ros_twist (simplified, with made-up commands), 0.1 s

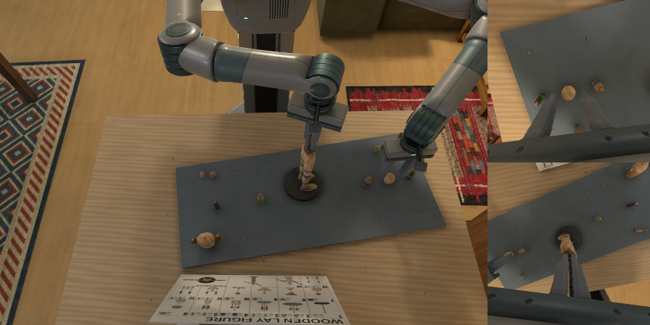R 619 121 263, -1 0 -100, -35 -93 0, 5. L 608 390 74, 0 0 -100, 10 -100 0, 49. Base. Camera 1128 7 1089, -48 -6 -88, -3 100 -6

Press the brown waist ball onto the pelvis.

right_twist: {linear: {x: -0.003, y: 0.000, z: -0.027}, angular: {x: 0.00, y: 0.00, z: 0.00}}
right_gripper: {position: 0.000}
left_twist: {linear: {x: 0.000, y: 0.000, z: 0.000}, angular: {x: 0.00, y: 0.00, z: 0.00}}
left_gripper: {position: 0.049}
cmd_vel: {linear: {x: 0.000, y: 0.000}, angular: {z: 0.00}}
